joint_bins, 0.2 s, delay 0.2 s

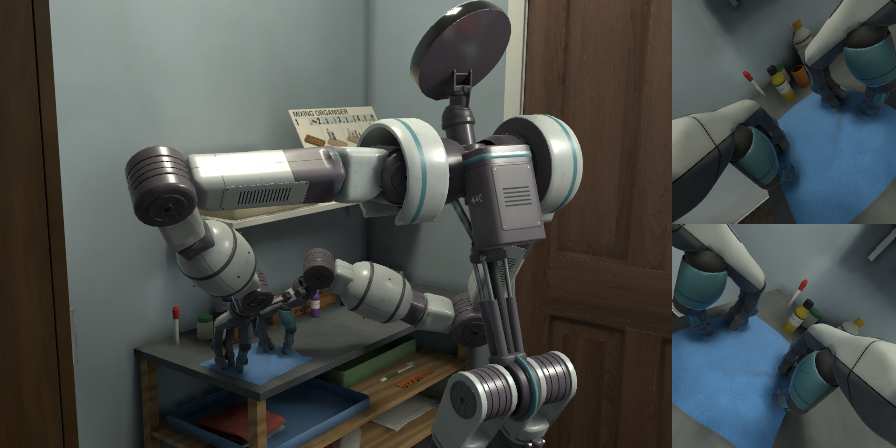R joints 41 1 -65 107 1 -85 34, 464 289 21, 1 0 -100, 82 57 0, 32, tips 21 32 154, 30 85 155, 6 84 154. L joints 17 94 -49 134 3 -49 100, 404 431 20, 1 0 -100, -98 -22 -1, 25, tips 22 -37 152, 30 -83 154, 6 -82 154. Torso joints 511. Base. Camera -1296 1068 718, 86 -47 -19, -48 -88 0

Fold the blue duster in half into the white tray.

128 128 128 128 128 128 128 45 128 130 128 128 126 128 128 126 128 128 128 128 128 128 128 128 38 128 125 127 128 131 128 128 129 128 128 128 128 128
